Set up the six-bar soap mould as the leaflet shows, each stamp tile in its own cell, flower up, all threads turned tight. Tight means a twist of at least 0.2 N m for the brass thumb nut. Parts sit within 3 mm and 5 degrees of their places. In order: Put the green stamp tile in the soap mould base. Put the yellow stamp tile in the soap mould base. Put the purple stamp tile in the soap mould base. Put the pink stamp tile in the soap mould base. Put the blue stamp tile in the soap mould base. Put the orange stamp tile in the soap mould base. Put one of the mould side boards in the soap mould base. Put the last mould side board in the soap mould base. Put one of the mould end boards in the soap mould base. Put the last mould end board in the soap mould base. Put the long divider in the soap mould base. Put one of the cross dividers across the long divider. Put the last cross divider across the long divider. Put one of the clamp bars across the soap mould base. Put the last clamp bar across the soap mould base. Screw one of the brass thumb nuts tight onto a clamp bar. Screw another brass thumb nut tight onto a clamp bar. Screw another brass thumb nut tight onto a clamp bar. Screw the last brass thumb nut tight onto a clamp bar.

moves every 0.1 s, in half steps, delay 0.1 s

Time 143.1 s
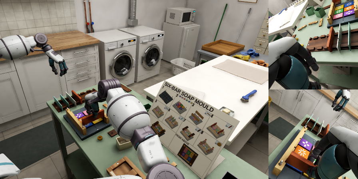C531 R454653439495600503434494575006t522546653i533572655m510572654e529628325 L368647545500600500403500523027t521466653i534418654m509418654e271605472

hold
hold
R498500500
hold
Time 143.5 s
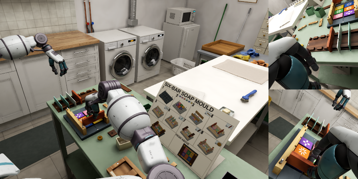C531 R454655439495600503434494575006t522546653i533572655m510572654e529627324 L368647545500600500403500523027t521466653i534418654m509418654e271604472

R500504500
R500520500
R500538500
R500544500
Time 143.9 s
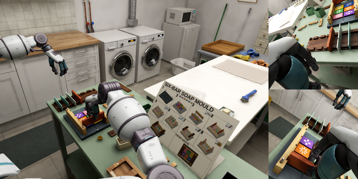C531 R454659439495600503434494575006t522546653i533572655m510572654e529630324 L368647545500600500403500523027t521466653i534418654m509418654e271605472

R500536500
R500520498
R500506500t502516495i499491497m499492496
hold
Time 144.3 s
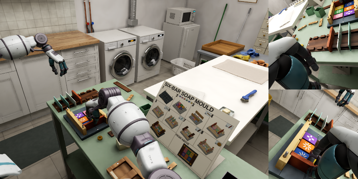C531 R454664439495600503434494575006t522546653i533572655m510572654e529632323 L368647545500600500403500523027t521466653i534418654m509418654e271605472

hold
R500500500t501512496i499494498m499494497 L513504487500490500500t500498500i500501500m500502500
Rt500504499i499498499m500498499 L530508472500480500500t500499500m500501500
Rt500499500i500501500m500501500 L547510453500468500500t501495499i499502499m500502499
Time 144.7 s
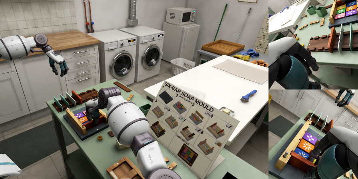C531 R454664439495600503434494575006t522545653i534572655m509572654e529632323 L370648543500600499402500518026t521465653i534419654m509419654e271605471

L564514440500456500500t500499500i500501500m500501500e467508484
Rt500499500i500501500m500501500 L575516429500450498500m500499500
R502498500i500501500m500501500 L579516425502448498500t500496499i500501500m500502500
R502486500t500497500i500503500m500503500 L577516425502448498500t501488497i499505499m500506498
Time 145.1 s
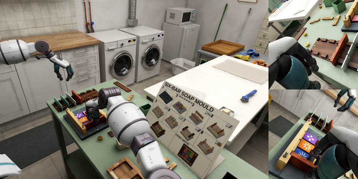C531 R454664439495600503434494575010t521543653i534573655m509573654e529632323 L384651529499600499401499485024t521464653i534420654m509419654e265605469

R504472498t500496500i500504500m500504500e500480502 L575516427500450498500t502484495i499508498m499508497
R522464497500502498500t500496500 L571514430500452498500t500503502i500501501m500500501e521490509
R555458493 L568514434502454498500t499505502i500498501m500498501e533504518
R585460489498504498500 L560514444502460498500t500500501i500501500m500501500e539506521
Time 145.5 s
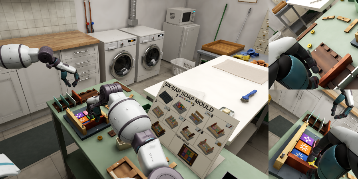C531 R457658439496600504434494575017t521539653i534577655m509577654e530629323 L400654514499600499414499449010t522455651i533424654m509424653e267602469

R605470487496506498500t500499500 L545510457500470500500t499504501i500499500m500499501e535496516
R613474487496508498500 L526506476500482500500e525492510
R613476487498506498500 L511502491e510492503
R609478487498506496500 Le502498500
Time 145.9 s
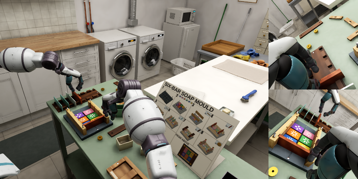C531 R484650435497600502438496578018t521539653i534577655m509578654e531626312 L408656506500600500425500434017t521460653i533423654m509423655e274602472

R599480488496506496500 Lt500501500
R581482491496506496500
R559488494
R534494496
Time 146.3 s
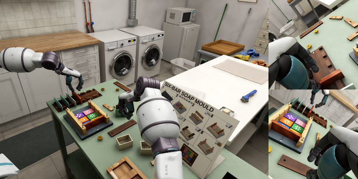C531 R502646432499600501441499581019t521538653i534577655m509578654e531625308 L408656506500600500425500434018t521461653i533423654m509423655e274602472

R514498499
hold
hold
hold
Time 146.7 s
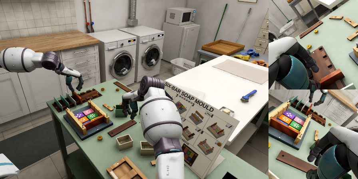C531 R504646432499600500441499581019t521538653i534577655m509578654e531625308 L408656506500600500425500434019t521461653i533423654m509423655e274602472

hold
hold
L500500498
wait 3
L500524500
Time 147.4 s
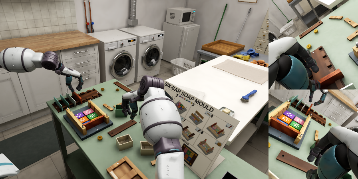C531 R504646432499600500441499581019t521538653i534577655m509578654e531625308 L408656506500600500425500434019t521461653i533423654m509423655e274602472

L500546500t500498500m500502500
L500554502t500495500i500504500m500505500
L500544502m500505500
L500526498t500495500m500505500e498502500
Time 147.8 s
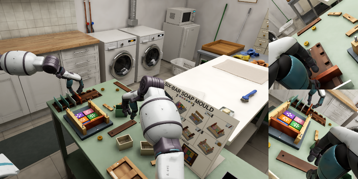C531 R504646432499600500441499581019t521538653i534577655m509578654e531625308 L408664506500600500425499434016t521460653i533423654m509424655e274605473

L500508498t500496500i500504500m500505500e502498500
Lt500501500m500501500e500500500
Li500504500m500500499
Lt501495499i500501500m500503499
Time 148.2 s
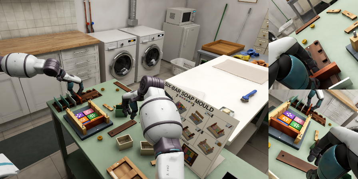C531 R504646432499600500441499581019t521538653i534577655m509578654e531625308 L408667506500600500425500434009t521458654i533428655m509428655e274606473

Lt501487497i500502499m500506498
Lt502481494i499505497m499509496
Lt502481494i499507497m499510496
L500496500i498508497m499511495
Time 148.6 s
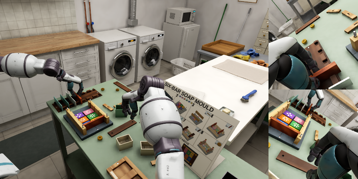C531 R504646432499600500441499581019t521538653i534577655m509578654e531625308 L408667506500600500425500434006t522455653i534428654m509429655e274606473

L500480498500502500500
L505460492500508500500
L512446477500526500500
L519442457500548500500e502480496
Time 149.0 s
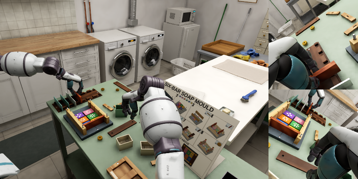C531 R504646432499600500441499581019t521538653i534577655m509578654e531625308 L409662505500600500422500438006t522455653i533428654m509429655e274604473

L523452447500562500500
L528462442500570500500
L530468440498572500500
L532468438498574500500e539502517
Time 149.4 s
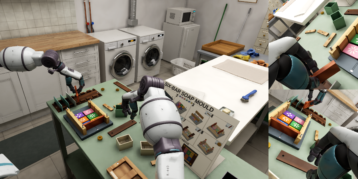C531 R504646432499600500441499581019t521538653i534577655m509578654e531625308 L414652493500600501402500481006t522455653i533428654m509429655e277603474

L532468438498574500500e547502519
L530470438498572500500e561504522
R500502500 L528476440498572502500e565504522
L530480442498572502500e573506523
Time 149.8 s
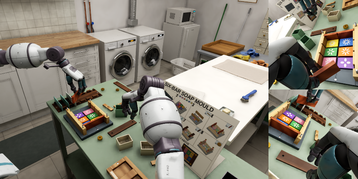C531 R504646432499600500441499581019t521538653i534577655m509578654e531625308 L420645480500600501406500535006t522455653i533428654m509429655e288603478

L530498444498566502500e573510521
Re500496498 L525520450498558502500t500483494e567518518
L516532469498536502500
L505536488498514502500
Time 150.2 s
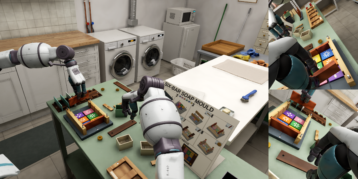C531 R504646432499600500441499581019t521538653i534577655m509578654e531624308 L426646468500600501432500573006t522455653i533428654m509429655e301606482

L498528498
hold
hold
hold
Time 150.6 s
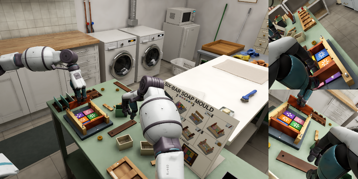C531 R503646432499600500441499581019t521538653i534577655m509578654e531625308 L426650468500600500434500575006t522455653i533428654m509429655e302608482

hold
L500502502500508500500
L500504504500512500500
L500504502500508500500
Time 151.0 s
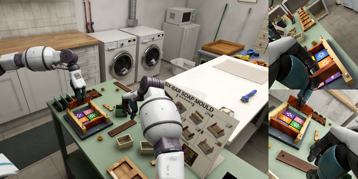C531 R503646432499600500441499581019t521538653i534577655m509578654e531625308 L426650468500600500436500577006t522455653i533428654m509429655e303609483

hold
hold
L500508500
L500518502
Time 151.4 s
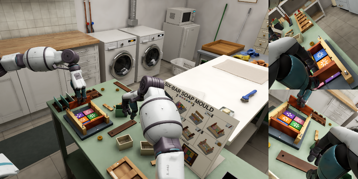C531 R504646432499600500441499581019t521538653i534577655m509578654e531625308 L426651468500600500438500578006t522455653i533428654m509429655e303609483

L500522502e496502500
L500518500
L498510500
hold
